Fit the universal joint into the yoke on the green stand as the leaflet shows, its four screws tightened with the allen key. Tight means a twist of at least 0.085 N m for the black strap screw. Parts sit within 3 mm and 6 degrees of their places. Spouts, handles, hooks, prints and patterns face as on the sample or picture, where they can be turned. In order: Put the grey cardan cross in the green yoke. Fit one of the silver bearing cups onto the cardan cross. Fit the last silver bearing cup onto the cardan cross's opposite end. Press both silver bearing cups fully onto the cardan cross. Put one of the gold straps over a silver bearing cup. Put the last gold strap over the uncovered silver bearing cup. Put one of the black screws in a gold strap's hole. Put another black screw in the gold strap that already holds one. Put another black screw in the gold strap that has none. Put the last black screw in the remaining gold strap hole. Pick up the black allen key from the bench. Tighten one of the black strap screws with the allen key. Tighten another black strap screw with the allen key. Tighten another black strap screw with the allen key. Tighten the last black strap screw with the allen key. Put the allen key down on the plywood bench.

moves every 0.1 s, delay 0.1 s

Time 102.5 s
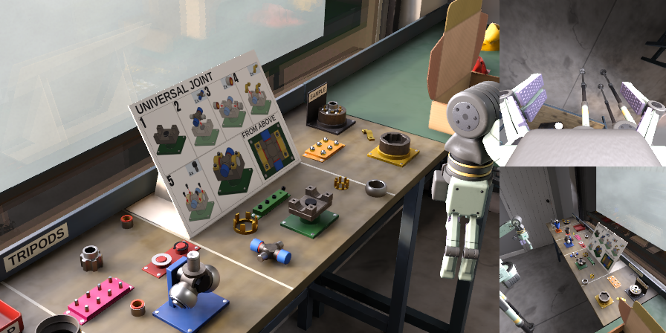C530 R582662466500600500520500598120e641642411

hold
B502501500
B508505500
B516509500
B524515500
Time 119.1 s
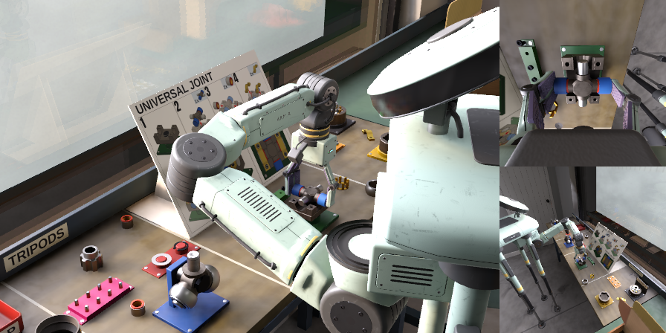C530 R536702575500600499579500439088e479647506

R500501500500500500500
hold
hold
hold
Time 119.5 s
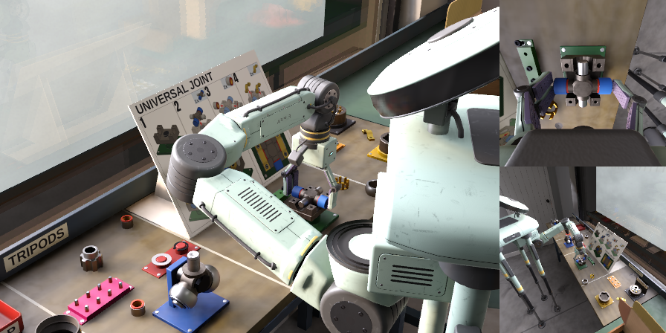C530 R536703575499600499579500439097e479647506

R500493500e501493498
R500483499
R497468499502499500500
R492458497503497499460
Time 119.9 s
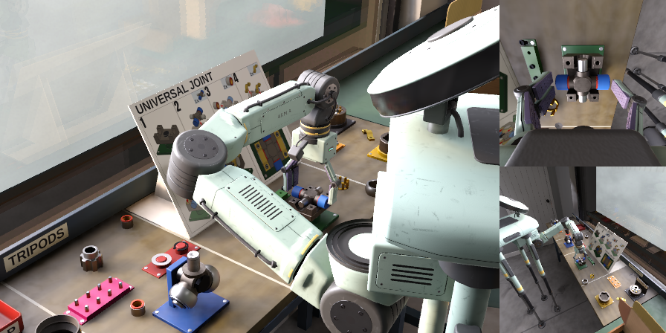C530 R536699575499600500579500439097e479645506

R482454493505495498460
R472459488507493498460e483497471
R460471482509492498460e474506460
R452484478509491498460
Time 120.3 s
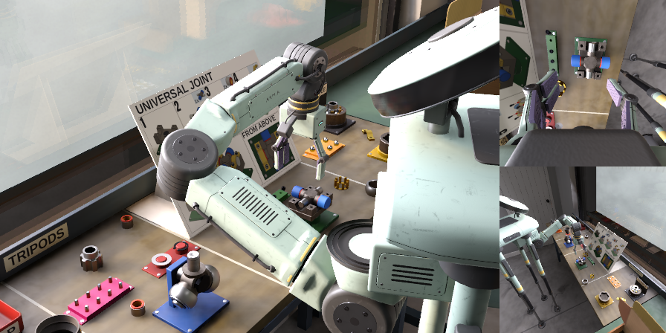C530 R528681571501600508584503446079e476641497

R448493477509491498500
R446497476509491497500
R446500476510492497500e479519442
R447502477510491498500e483521442
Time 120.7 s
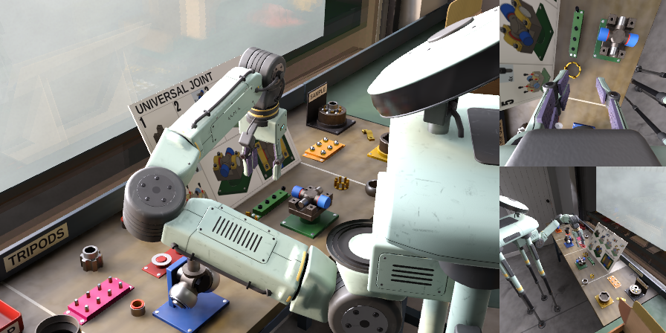C530 R506678561503597522590507458043e464647476

R447503479509491498500e488522447
R446504481509491497500e491526451
R444506485510491497500e495526455
R443508488510490498500
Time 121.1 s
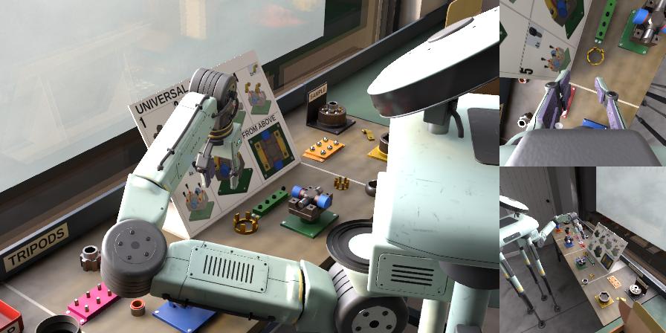C530 R484680553503593536595508470043e459656453

R443510494511490498500
R444511499511490497500
R444513504511489497500e500529481
R445515509512489498500e501527487
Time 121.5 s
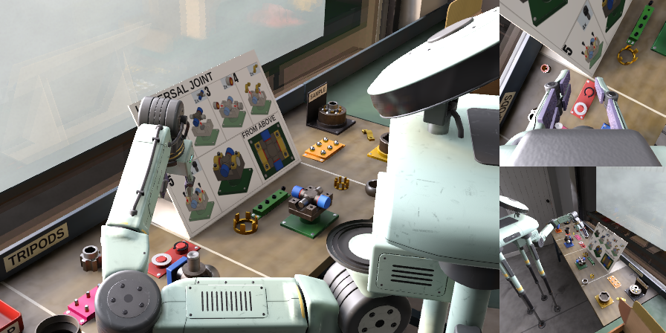C530 R461684551501586550599507485043e458669439

R448518515513489498500e501528494
R450523520513488497500e501533499
R460527527513488497500e501532505
R472529531512489497500
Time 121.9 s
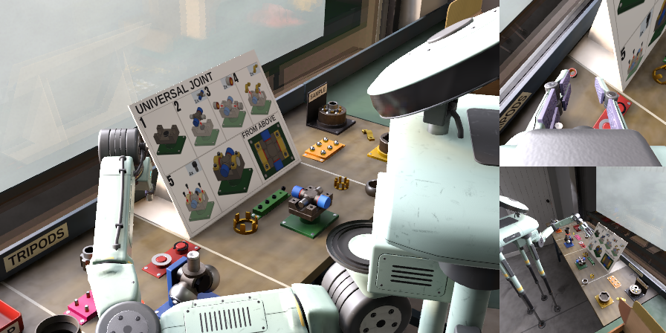C530 R439692557495576564600504503043e458681436

R483528530510490498500
R490525524508492499500
R496520514505496500500
R500515507
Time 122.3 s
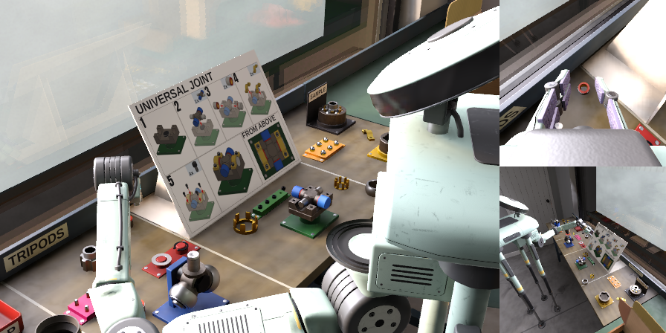C530 R432703567489568573599500515043e459692440

R501508502
hold
hold
hold
hold
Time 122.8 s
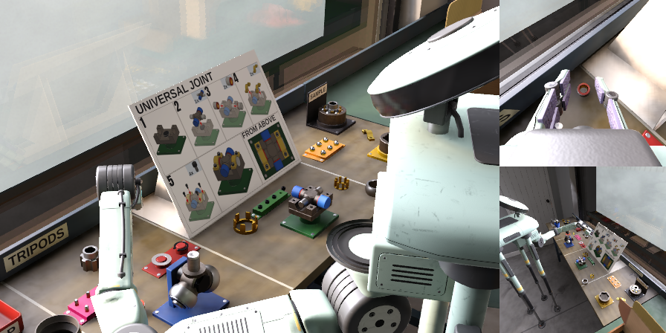C530 R432706568488567573599500515043e459696441

R501503500
R501508501
R501514501
R501517500e502507498
R501514500e502506496
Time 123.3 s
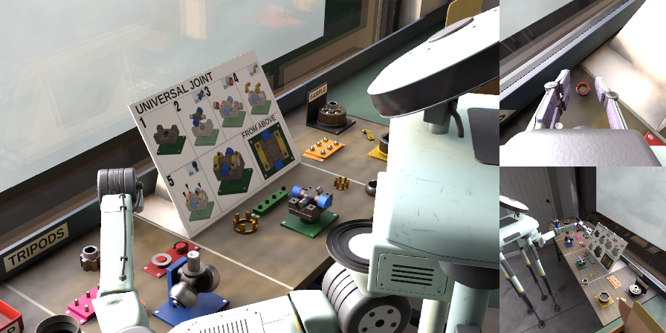C530 R433709568488567573599500515043e460698441

R500509500e501503498
R500504500
hold
hold
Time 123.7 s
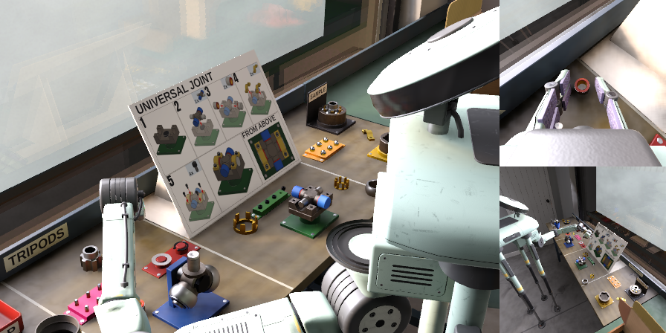C530 R433713568488567573599500515043e460699440

R500500500500499499480
hold
R500500500500500500500
hold
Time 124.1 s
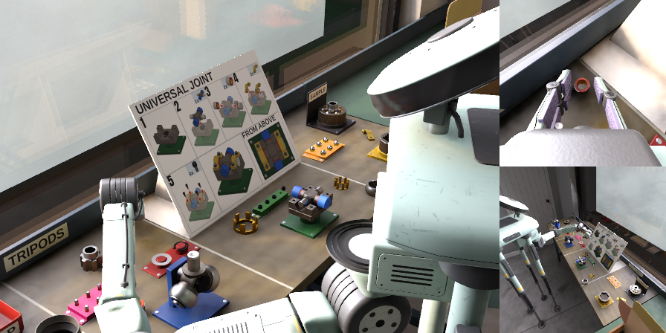C530 R433713568488567573599500516036e460699440

hold
hold
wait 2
R500494499
R502486497499499499500
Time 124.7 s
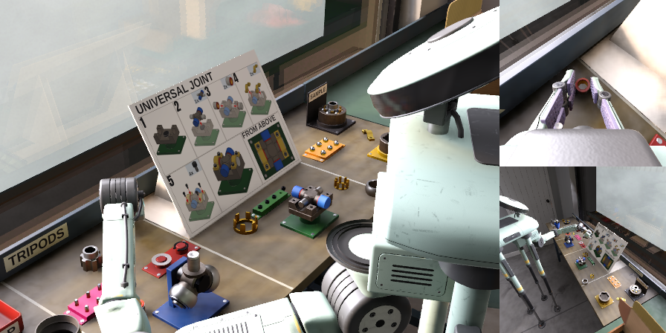C530 R433713568488567573599500516026e460699440

R509479491494497498500
R517477484488496496500
R522476479484494494500
R523477477483493493500e495457506
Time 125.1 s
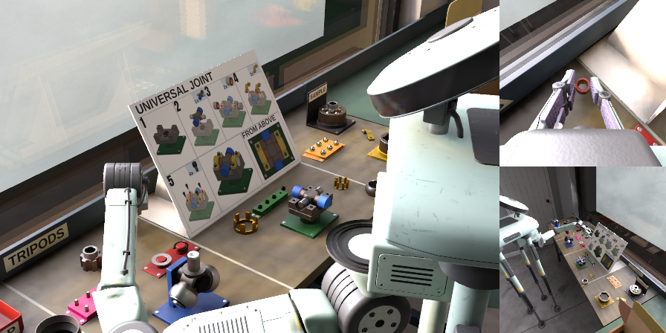C530 R436706565488573567598498519026e459692440

R525478477482493493500e496456508
R525478476482493493500e498457509
R526480476482493492500
R527481477481493492500
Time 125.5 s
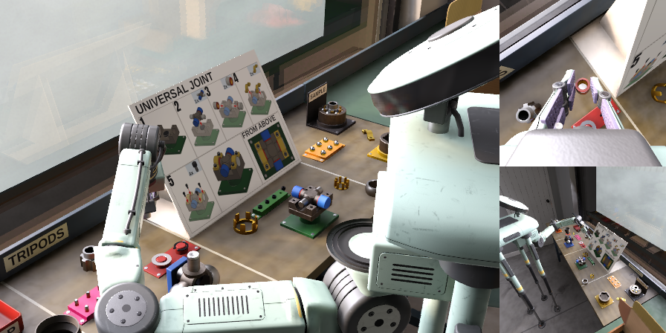C530 R446697555490588547595495530026e457675442

R530482480481494493500
R534487482482493493500
R541495488482493493500e504467521
R547502495482493492500e506464525
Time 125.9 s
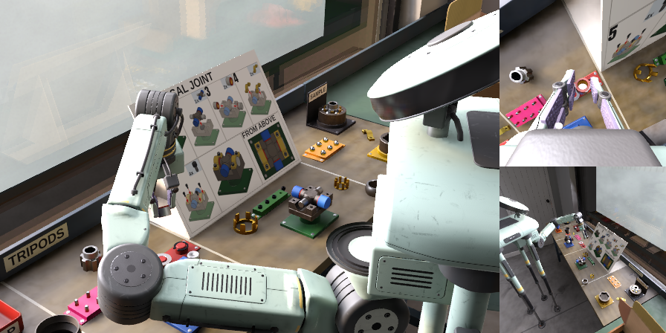C530 R458690547496597522591495541026e458662449

R551506501481493493500e507470533
R551510504482493492500e506485539
R548513505482493492500e506493542
R548515506482493492500e507498544
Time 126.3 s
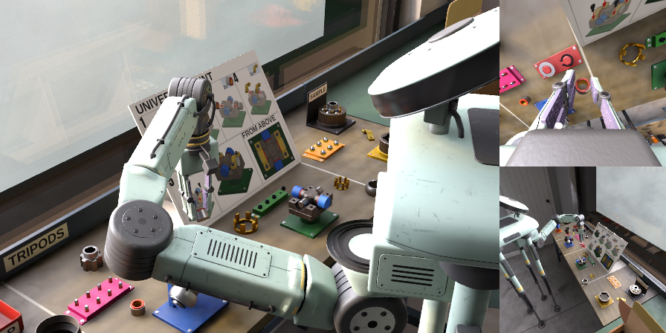C530 R478692546505600497586497551026e460651461

R546519507482493493500e508502543
R544522508482493493500e512495541
R541525508483493493500e513497539
R537525508485493494500
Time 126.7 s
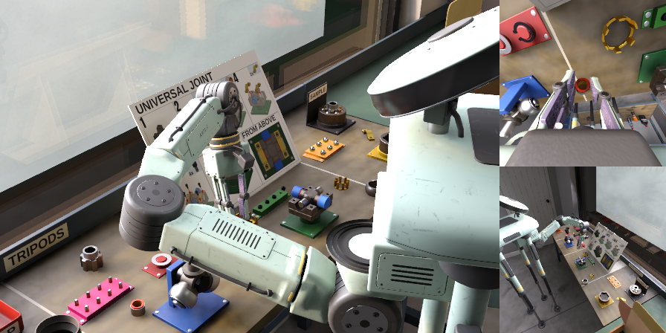C530 R497700549516595473581503559026e464650479

R530526506488495495500
R521525504491496496500
R511521502
R504514501499499499512
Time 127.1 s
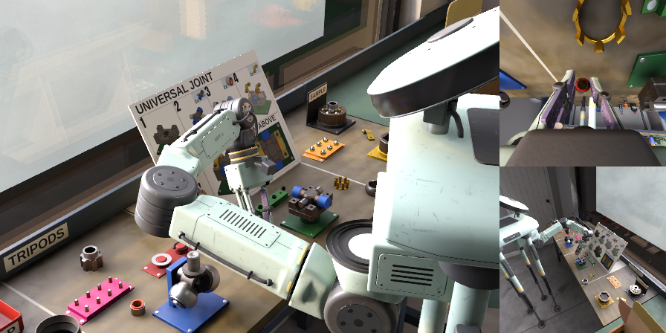C530 R510710552526587457576509564026e467655491

R501508500
hold
hold
hold
